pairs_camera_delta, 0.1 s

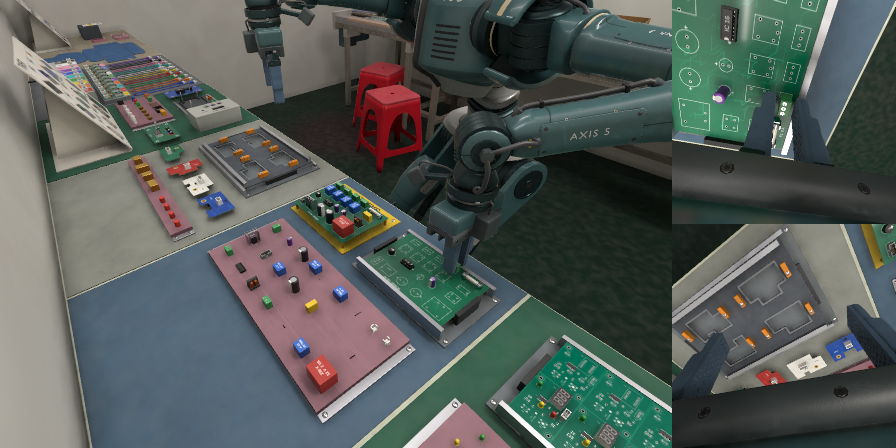R -135 -297 766, 4 77 63, 29 60 -75, 110. L 194 60 572, 5 79 61, 81 -39 44, 17. Base. Camera 454, -4 -77 -63

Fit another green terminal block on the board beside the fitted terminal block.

R: position x=+0 y=+0 z=+0 | L: position x=-4 y=-10 z=-7 rotation rx=+0.0 ry=+0.0 rz=+0.0
